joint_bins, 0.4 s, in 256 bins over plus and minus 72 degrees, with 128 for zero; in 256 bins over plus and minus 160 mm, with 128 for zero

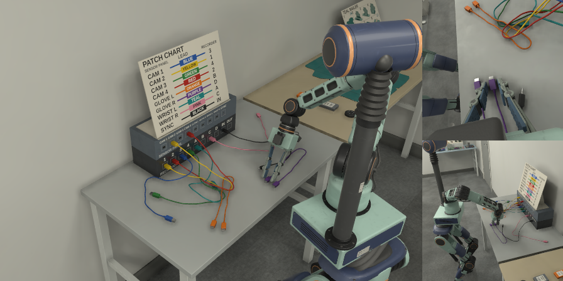R joints 61 61 56 114 -31 48 -99, 406 -1 25, -16 47 -87, 95 32 0, 28. Torso joints 330. Base. Camera -663 936 1149, 70 -44 -57, -53 -85 0

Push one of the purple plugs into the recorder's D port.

128 127 128 128 128 128 128 1 128 128 128 128
